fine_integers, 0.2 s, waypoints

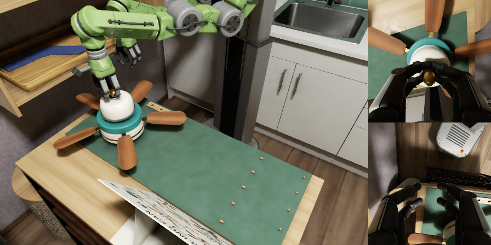R 463 -156 137, -1 0 -100, -45 89 0, 31, tips 18 -24 146, 18 23 146, -18 23 146, -18 -23 146. L 670 109 216, 0 0 -100, 3 -100 0, 0, tips 18 8 141, 18 -2 139, -18 -18 146, -18 18 146. Base. Camera 888 878 786, -41 -59 -69, -81 59 -3
46315,-15576,13726,7272,-30503,-16,3110,1821,-2380,14626,1842,2330,14610,-1842,2311,14611,-1842,-2305,14609,66975,10852,21556,-31379,-428,54,0,1814,816,14100,1842,-201,13883,-1842,-1776,14550,-1842,1804,14592,0,0,0

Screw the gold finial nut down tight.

46268,-15561,13776,7273,-30524,-26,3123,1825,-2387,14625,1842,2340,14605,-1842,2279,14619,-1842,-2306,14604,66869,10229,21781,-31119,4633,77,0,1814,816,14000,1842,-101,13783,-1842,224,13650,-1842,-396,13592,-10,1,3
